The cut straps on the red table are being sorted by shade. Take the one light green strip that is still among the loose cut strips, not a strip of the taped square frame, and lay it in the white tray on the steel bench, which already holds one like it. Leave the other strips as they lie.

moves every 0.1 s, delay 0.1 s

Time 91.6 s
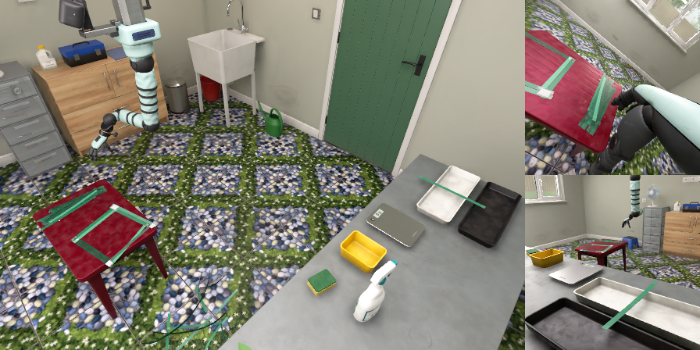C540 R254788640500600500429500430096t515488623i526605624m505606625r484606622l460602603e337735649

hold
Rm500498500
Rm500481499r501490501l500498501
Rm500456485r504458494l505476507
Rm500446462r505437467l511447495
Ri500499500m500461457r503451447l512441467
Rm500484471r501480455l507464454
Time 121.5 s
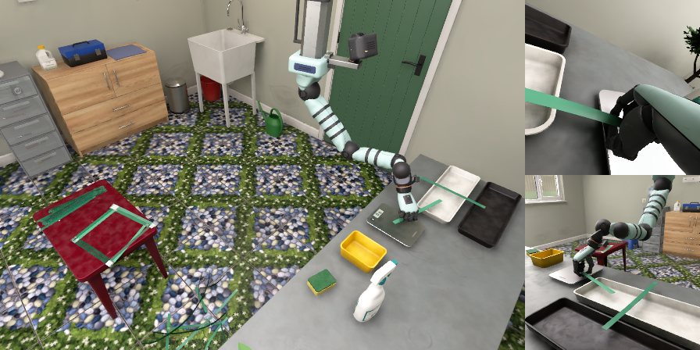C540 R669770496507600502519501402000t516540609i521551610m505544574r489540566l473538559e615735582

Rt500492501i501509500
Rt500490501i501510501
Rt500489500i501510500
Rt500491501i501508500
Rt500495500
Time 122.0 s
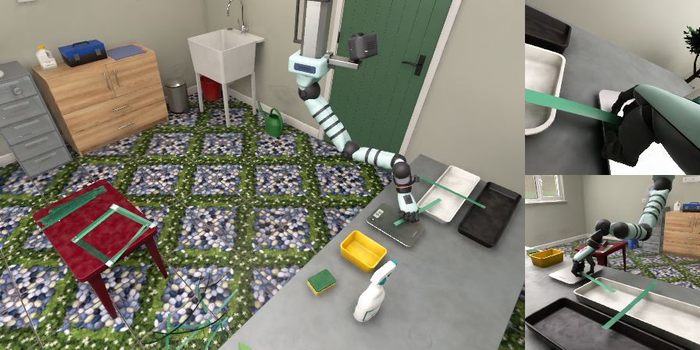C540 R669770496507600502519501402013t516527609i523566610m505544574r489540566l473538559e615735582

Rt500498499
hold
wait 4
R497500498
R494501497
R492502496
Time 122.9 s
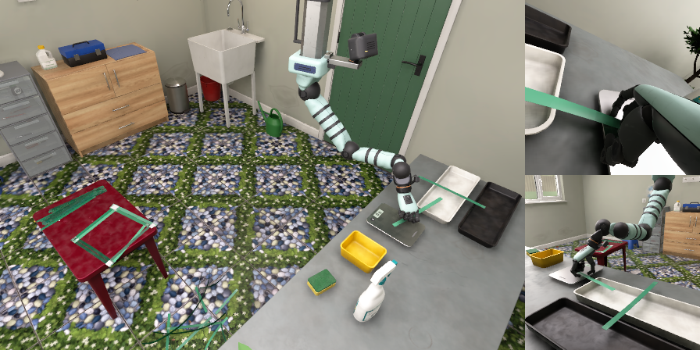C540 R669770496507600502519501402017t516524608i523569610m505544574r489540566l473538559e614735582

R493503497
R497503498
R499503500
hold
R499503501
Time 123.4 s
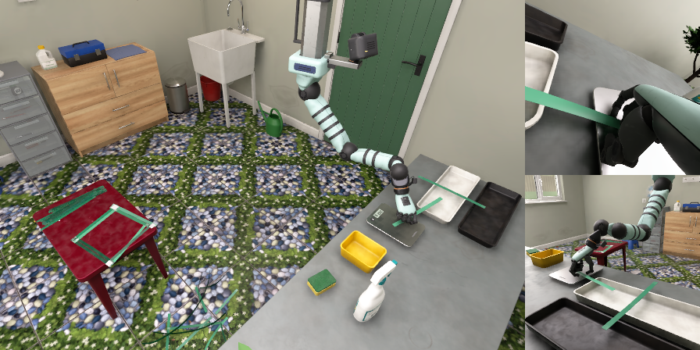C540 R666771495507600502519501402017t516524608i523568609m505544574r489540566l473538559e612736581

Ri500502501
hold
hold
R500501500t500500501i500502501
R500499499i500503501
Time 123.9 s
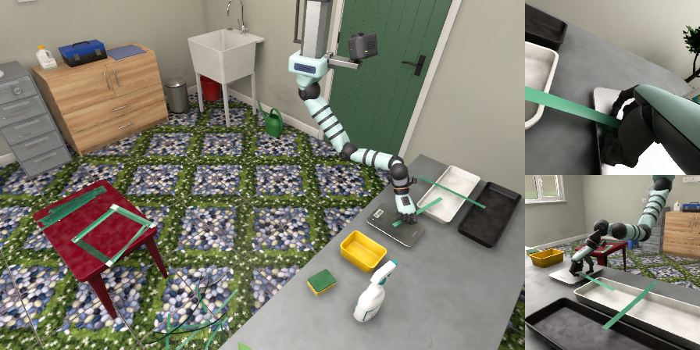C540 R666771495507600502519501402017t516524608i523568609m505544574r489540566l473538559e612737581

R501498497
R502498496
R502497497i500499500
R501496499
R500497500
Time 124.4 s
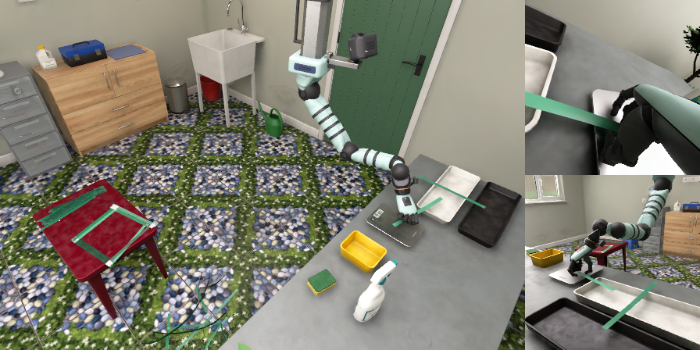C540 R667770493507600502519501402018t515524609i523571610m505544574r489540566l473538559e613735580

hold
hold
Rt500501500i500498500
R501500499t500504500i500495500
Ri500495500
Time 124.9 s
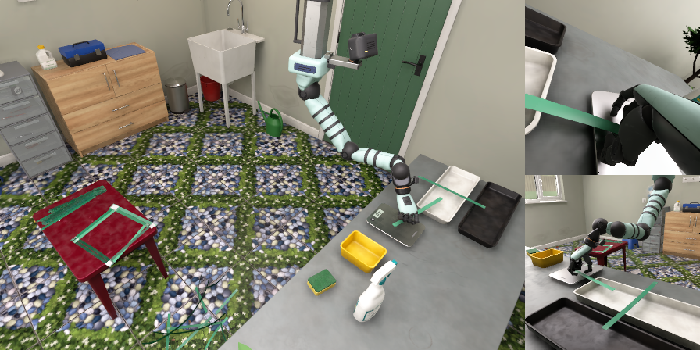C540 R667769493507600502519501402017t515524609i523569610m505544574r489540566l473538559e613735580

Rt500503499i500495499
Rt500502499i500495499
Ri500495500
Rt500502500i500496500
Rt500503500i500495500
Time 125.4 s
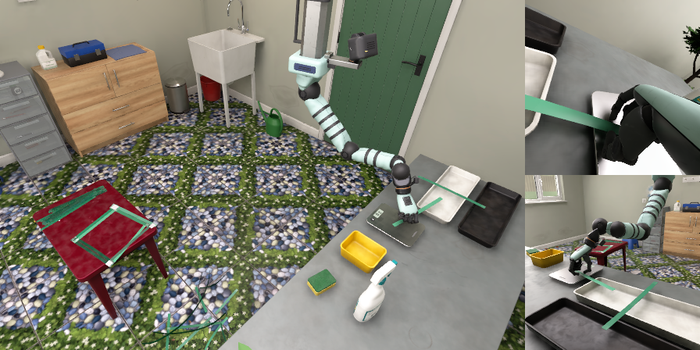C540 R667769493507600502519501402009t516529608i522561609m505544574r489540566l473538559e614734580

Rt500504500i500495500
Rt500504500i500495500
Rt500501499i500499499
Rt501504498i500497497m500500497r500500498l500500498
Rr500500497
